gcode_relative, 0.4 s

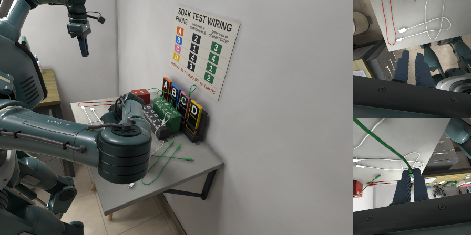R 348 -49 119, -18 61 -77, -96 -28 0, 7. L 329 231 313, 7 -3 -100, -43 -90 0, 13. Base. Camera 192 -689 606, 49 68 -55, 85 -51 14

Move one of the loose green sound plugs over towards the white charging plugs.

T1 G91 G1 X-34.3 Y31.9 Z-56.6 A0.4 B0.3 C16.2 S0.0
